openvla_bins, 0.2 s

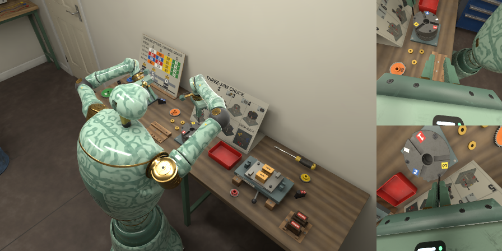R 57 -61 1542, 3 71 71, -40 -64 66, 5. L -198 -146 1545, 54 83 13, -69 52 -49, 22. Base. Camera 1212, -3 -71 -71

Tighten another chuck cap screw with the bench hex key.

128 128 127 126 81 83 1 128 128 128 128 128 128 50 128 128 128
